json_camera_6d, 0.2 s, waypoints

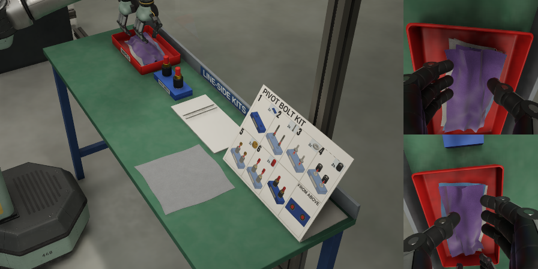R -223 -415 2179, -1 76 65, -87 32 -38, 28, tips 0 -24 145, 23 22 146, 0 22 147, -23 22 146. L -309 -485 2347, 11 72 69, 85 -42 31, 46, tips 0 32 145, 23 -32 147, 0 -32 147, -23 -32 147. Base. Camera 1224, 0 -77 -64
{"right": {"position": [-0.223, -0.415, 2.179], "rotation": [0.500, 0.564, -0.657, -0.866, 0.320, -0.384], "gripper": 0.028, "thumb": [0.000, -0.024, 0.145], "index": [0.023, 0.022, 0.146], "middle": [0.000, 0.022, 0.147], "ring": [-0.023, 0.022, 0.146]}, "left": {"position": [-0.309, -0.485, 2.347], "rotation": [-0.515, -0.550, 0.658, 0.851, -0.424, 0.312], "gripper": 0.046, "thumb": [0.000, 0.032, 0.145], "index": [0.023, -0.032, 0.147], "middle": [0.000, -0.032, 0.147], "ring": [-0.023, -0.032, 0.147]}, "base": [0.000, 0.000, 0.000]}

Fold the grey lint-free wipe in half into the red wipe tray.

{"right": {"position": [-0.223, -0.415, 2.179], "rotation": [0.500, 0.564, -0.657, -0.866, 0.320, -0.384], "gripper": 0.029, "thumb": [0.000, -0.024, 0.145], "index": [0.023, 0.021, 0.147], "middle": [0.000, 0.023, 0.147], "ring": [-0.023, 0.022, 0.146]}, "left": {"position": [-0.317, -0.497, 2.328], "rotation": [-0.515, -0.553, 0.655, 0.856, -0.380, 0.351], "gripper": 0.048, "thumb": [0.000, 0.033, 0.145], "index": [0.023, -0.032, 0.147], "middle": [0.000, -0.033, 0.147], "ring": [-0.023, -0.032, 0.147]}, "base": [0.000, 0.001, 0.000]}
